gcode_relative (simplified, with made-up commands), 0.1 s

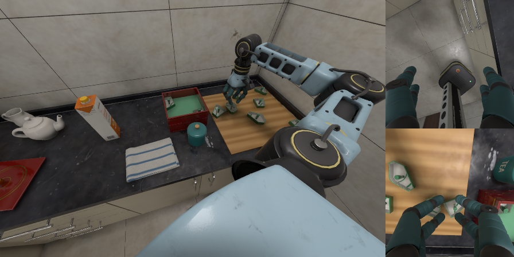R 360 -509 905, -2 2 -100, 37 93 1, 18, tips 18 -17 131, 19 17 131, -19 17 131, -19 -17 131. L 288 406 940, 0 0 -100, 67 -74 0, 112, tips 19 66 131, 19 -66 131, -19 -66 131, -19 66 131. Base. Head -40 52. Camera 109 -49 1298, 48 -40 -78, -64 -77 0

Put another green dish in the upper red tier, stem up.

T1 G91 G1 X-20.2 Y-21.1 Z-6.7 A-0.8 B-0.4 C-6.1 S18.4
